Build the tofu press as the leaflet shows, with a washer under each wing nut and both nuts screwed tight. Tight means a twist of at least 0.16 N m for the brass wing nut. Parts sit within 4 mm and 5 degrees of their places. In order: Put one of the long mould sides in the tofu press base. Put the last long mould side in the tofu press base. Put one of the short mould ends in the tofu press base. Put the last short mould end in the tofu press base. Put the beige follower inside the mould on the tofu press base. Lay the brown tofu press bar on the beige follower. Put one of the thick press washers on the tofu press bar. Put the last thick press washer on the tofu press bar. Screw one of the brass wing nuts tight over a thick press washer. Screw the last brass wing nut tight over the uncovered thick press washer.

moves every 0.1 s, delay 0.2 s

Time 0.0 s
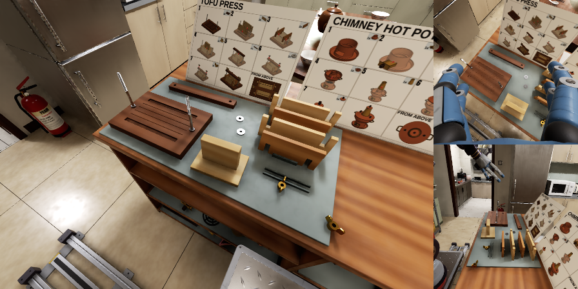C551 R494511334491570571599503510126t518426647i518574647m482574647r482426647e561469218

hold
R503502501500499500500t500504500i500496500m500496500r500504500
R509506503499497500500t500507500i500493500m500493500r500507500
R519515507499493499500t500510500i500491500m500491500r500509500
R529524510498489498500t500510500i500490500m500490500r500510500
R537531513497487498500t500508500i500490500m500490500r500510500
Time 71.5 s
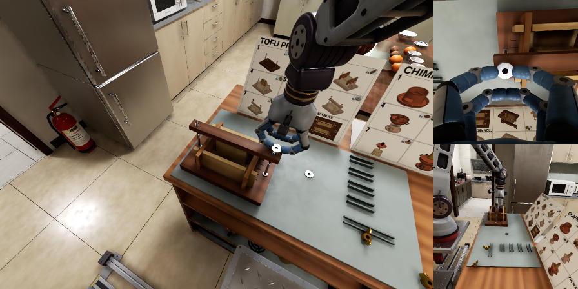C551 R542595326499600500412499547017t519483632i518517632m482506630r482494630e551472253

R500507500
R500507500
R500507500
R500506500
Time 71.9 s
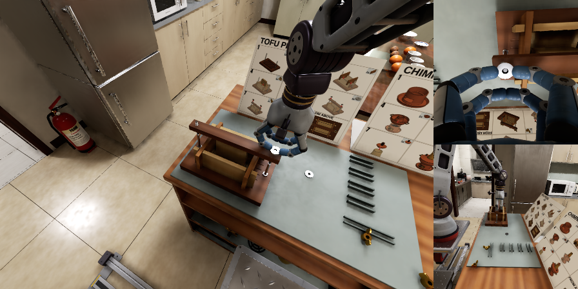C551 R542598326499600500412499547017t519483632i518517632m482506630r482494630e550473255

R500504500
hold
hold
hold
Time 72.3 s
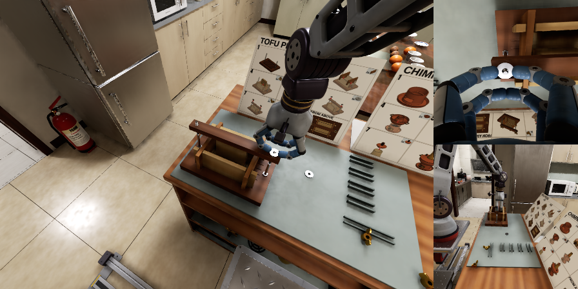C551 R542600326499600500412499547017t519483632i518517632m482506630r482494630e550473257

Rt500504498i500494497m500496498r500504498
Rt500501500i500499500m500499500r500501500
Rt500499500i500501500m500501500r500499500
hold
Rt500498500i500502500m500501500r500499500
Rt500497500i500504500m500507500r500493500
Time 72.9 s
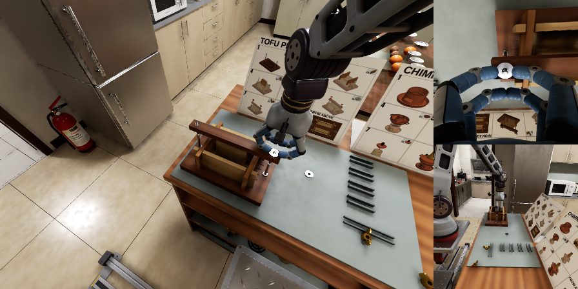C551 R542600326499600500412499547018t519483632i518517632m482507631r482493631e550473257

Rt500495499i500506499m500512500r500488500
Rt500493499i500509499m500514500r500486500
Rt500494500m500511500r500489500
Rt500498500i500504500m500507500r500493500
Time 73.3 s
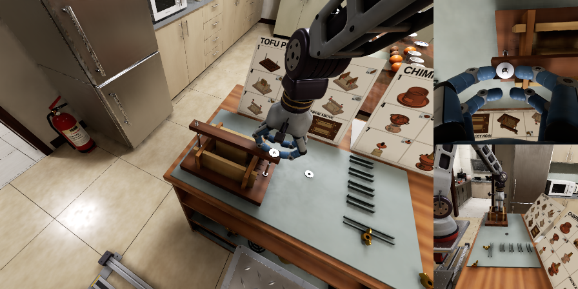C551 R542600326499600500412499547027t519478631i518522631m482515631r482485631e550473257

Rt500501500i500500499
Ri500498500
Ri500498500
hold
hold
